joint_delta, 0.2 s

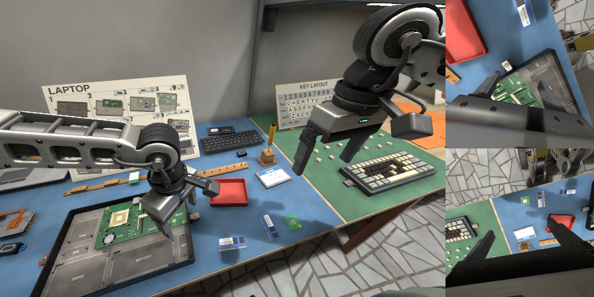R joints 100 78 -73 132 -70 108 -123, 290 -291 195, 0 0 -100, 0 100 0, 110. L joints 101 17 -106 112 -85 75 -43, 343 12 55, 0 0 -100, -70 71 0, 80. Torso joints 300. Base. Head -17 39. Camera 122 -25 422, 74 -23 -63, -29 -96 0

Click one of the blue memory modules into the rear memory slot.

R500500500500500500500500 L490440514487497504395500
